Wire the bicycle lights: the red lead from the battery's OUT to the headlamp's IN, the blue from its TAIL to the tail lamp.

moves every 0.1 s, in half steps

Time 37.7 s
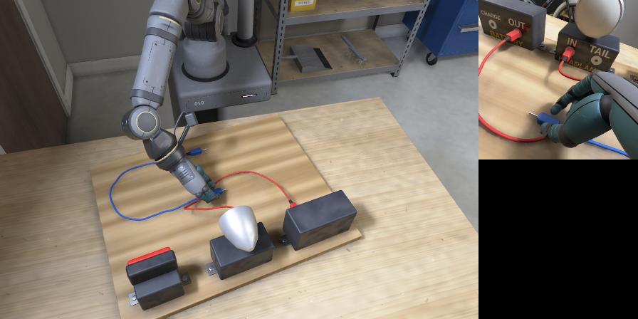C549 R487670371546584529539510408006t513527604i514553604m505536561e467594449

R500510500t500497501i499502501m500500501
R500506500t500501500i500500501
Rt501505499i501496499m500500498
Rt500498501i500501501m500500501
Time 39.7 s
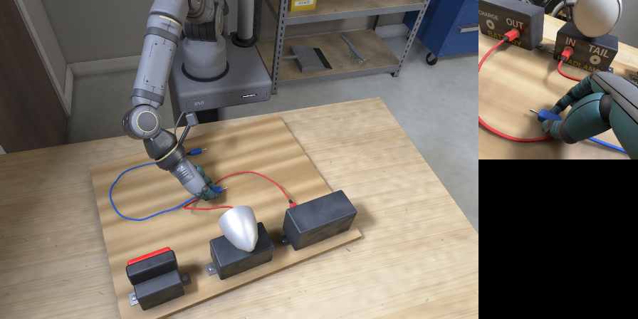C549 R487668371547584528536510407002t513530604i513551605m505537553e468593450

R490458492500530500500m500500501
R488464492500536500500
R486468490500542500500i501495499m500500501
R483470487500546500500
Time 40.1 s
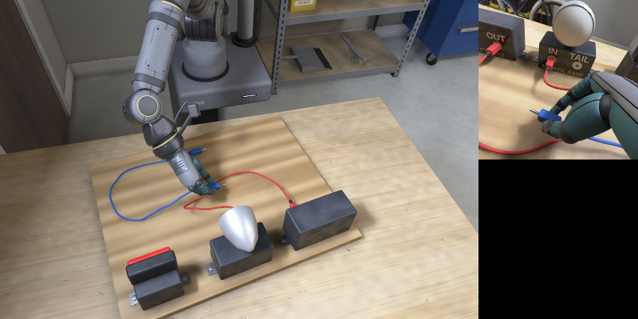C549 R486662369551584519519510402002t513529604i513551605m506537554e469589455

R481470485500548502500
R478472481500550502500
R476476480500550502500
R473478476500550500500
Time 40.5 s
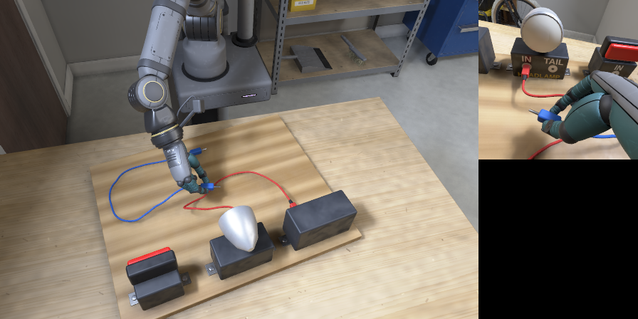C549 R483658366554584505493511401002t513529604i513551605m506538554e472585460

R468480469498550502500
R458482461498550502500
R449486450498550502500
R436494436496550503500
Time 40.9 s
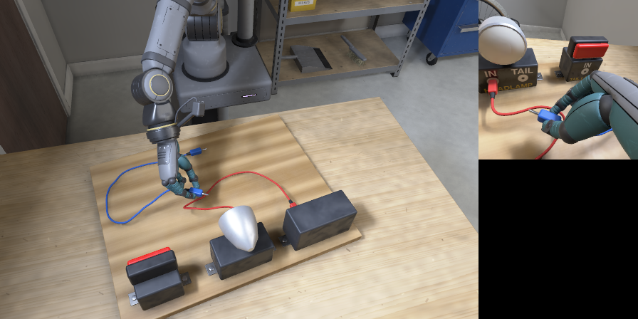C549 R477655360552585491467510406002t513529604i513551605m506538554e474584461

R426504424496550501500
R423514420496550501500
R430518427496550501500t501506499i500494498
R442520439496550503500t501507498i501492497
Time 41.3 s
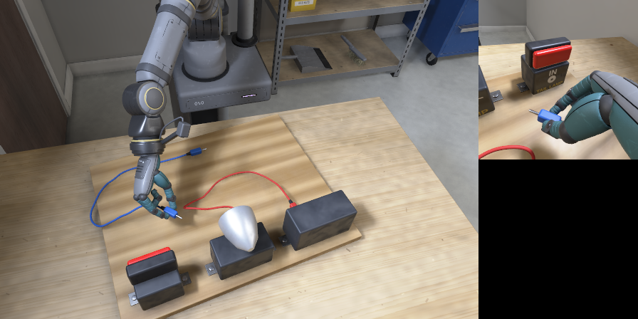C549 R466657348548585476443509418002t513529604i513551605m506538554e476590453

R457520451496550503500t501508497i501491497m500500499
R468520459496550503500t502510497i502490497
R476520466496552503500t502511496i502490496
R483516471496550503500t502509497i502491497m500500499
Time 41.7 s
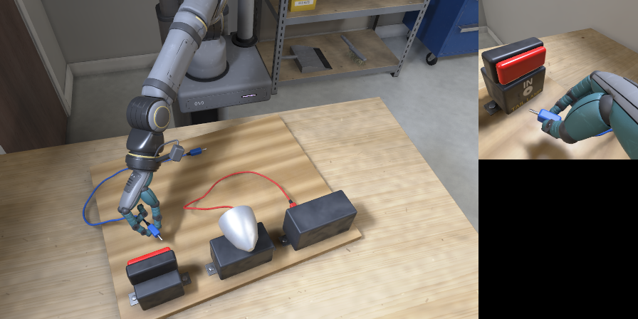C549 R459660341539585463424507436002t513530604i514551605m506538553e484597448

R488516476496546503500t501508497i501492497
R492514477496538501500t500504499i500496499
R494516479498532500500m500500501
R497516480498524500500
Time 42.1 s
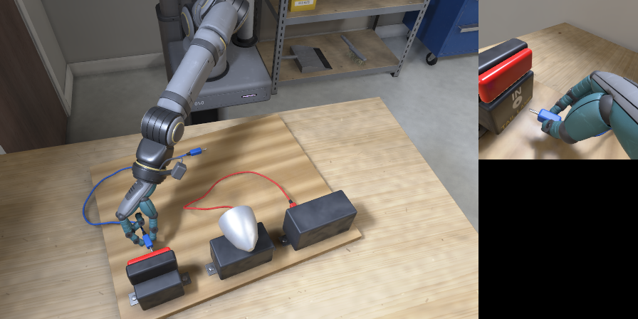C549 R457663337529584455411506454002t513529604i513551605m506538553e492605444

R499516482500516500500m500500502
R501514486498510500500
hold
hold
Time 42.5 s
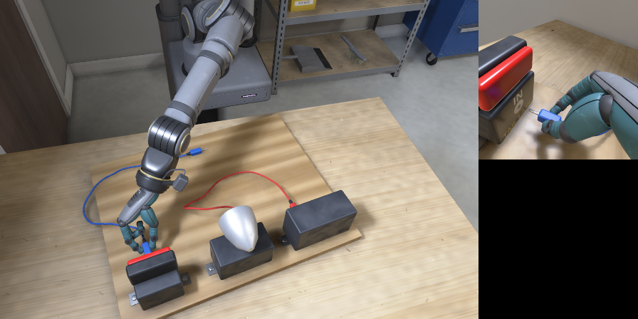C549 R457665334525584452408506461002t513529604i513551605m506538555e494610441

hold
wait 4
R496498501
hold
hold
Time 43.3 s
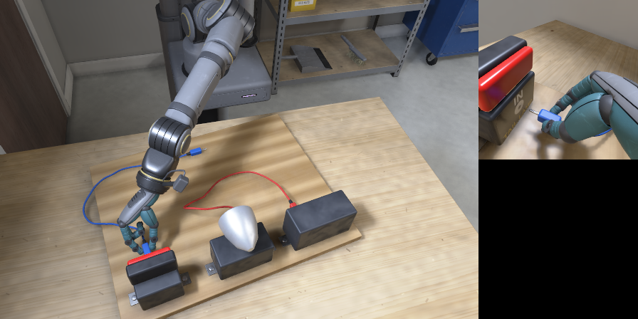C549 R457665334525584452408505461002t513529604i513551605m506538555e494610441

hold
hold
R504498499502500502500
R506496499504502501500
R509496496507502503500
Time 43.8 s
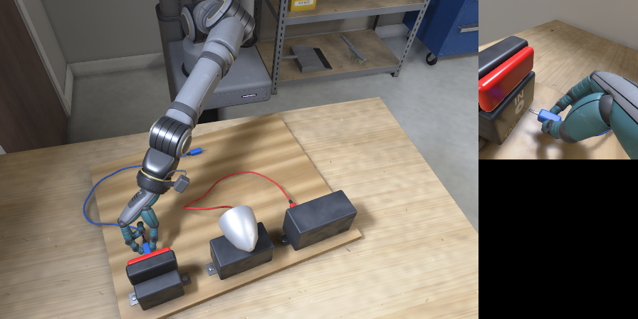C549 R457665334525585453408505462002t513529604i513551605m506538555e495610441

R507496495
R506496491504502501500
R506498489
R506498489
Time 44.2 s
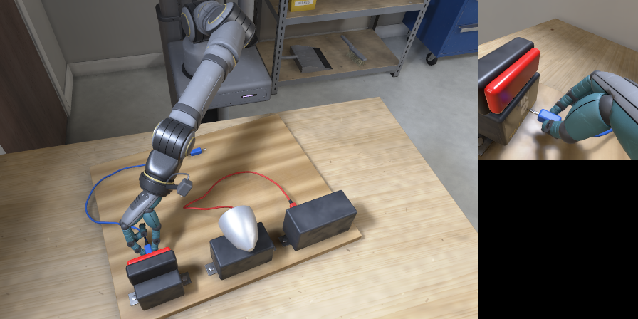C549 R459664333523586454407506463002t513529604i513551605m506538555e495612440

R506498489
R504498489
R504498489
hold
